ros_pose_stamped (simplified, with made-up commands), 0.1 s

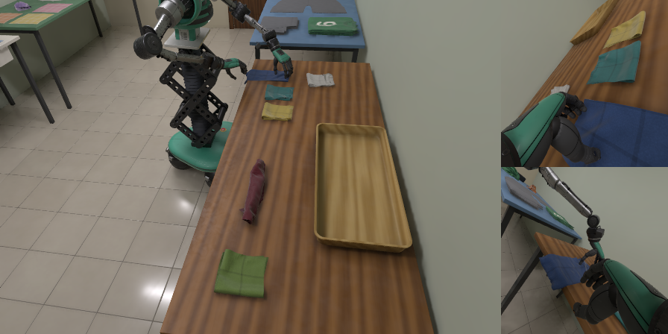R 274 -144 842, 34 28 -90, 70 56 44, 39, tips 14 20 124, 21 74 126, 4 74 125, -13 75 122, -28 76 109. L 503 -41 798, 7 -7 -99, -73 67 -10, 72, tips 15 1 124, 21 -86 125, 4 -87 125, -13 -86 122, -27 -89 109. Base. Camera 607 -1836 1680, -13 74 -66, 99 14 -3
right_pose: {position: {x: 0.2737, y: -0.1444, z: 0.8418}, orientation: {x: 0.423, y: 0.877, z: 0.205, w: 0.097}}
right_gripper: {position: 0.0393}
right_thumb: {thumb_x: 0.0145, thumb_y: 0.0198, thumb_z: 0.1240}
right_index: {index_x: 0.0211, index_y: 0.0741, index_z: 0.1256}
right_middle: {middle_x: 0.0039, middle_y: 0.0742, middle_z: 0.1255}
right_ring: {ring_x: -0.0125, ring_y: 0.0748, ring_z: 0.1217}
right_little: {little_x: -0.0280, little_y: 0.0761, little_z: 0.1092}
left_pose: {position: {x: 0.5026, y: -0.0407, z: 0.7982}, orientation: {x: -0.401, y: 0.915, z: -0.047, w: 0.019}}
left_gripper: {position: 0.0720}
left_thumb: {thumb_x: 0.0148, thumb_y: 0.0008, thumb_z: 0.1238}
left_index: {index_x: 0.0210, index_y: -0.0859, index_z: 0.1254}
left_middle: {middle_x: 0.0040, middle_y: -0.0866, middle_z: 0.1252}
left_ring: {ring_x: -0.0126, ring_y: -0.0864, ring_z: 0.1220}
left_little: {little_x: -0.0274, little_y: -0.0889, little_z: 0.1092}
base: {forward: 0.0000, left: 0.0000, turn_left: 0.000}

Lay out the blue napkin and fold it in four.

right_pose: {position: {x: 0.2752, y: -0.1444, z: 0.8415}, orientation: {x: 0.423, y: 0.877, z: 0.205, w: 0.096}}
right_gripper: {position: 0.0395}
right_thumb: {thumb_x: 0.0147, thumb_y: 0.0204, thumb_z: 0.1241}
right_index: {index_x: 0.0211, index_y: 0.0734, index_z: 0.1256}
right_middle: {middle_x: 0.0040, middle_y: 0.0741, middle_z: 0.1254}
right_ring: {ring_x: -0.0125, ring_y: 0.0747, ring_z: 0.1216}
right_little: {little_x: -0.0279, little_y: 0.0763, little_z: 0.1092}
left_pose: {position: {x: 0.5063, y: -0.0402, z: 0.7890}, orientation: {x: -0.397, y: 0.916, z: -0.057, w: 0.022}}
left_gripper: {position: 0.0544}
left_thumb: {thumb_x: 0.0098, thumb_y: -0.0113, thumb_z: 0.1238}
left_index: {index_x: 0.0210, index_y: -0.0861, index_z: 0.1254}
left_middle: {middle_x: 0.0041, middle_y: -0.0860, middle_z: 0.1258}
left_ring: {ring_x: -0.0126, ring_y: -0.0861, ring_z: 0.1220}
left_little: {little_x: -0.0281, little_y: -0.0884, little_z: 0.1096}
base: {forward: 0.0002, left: -0.0002, turn_left: -0.001}
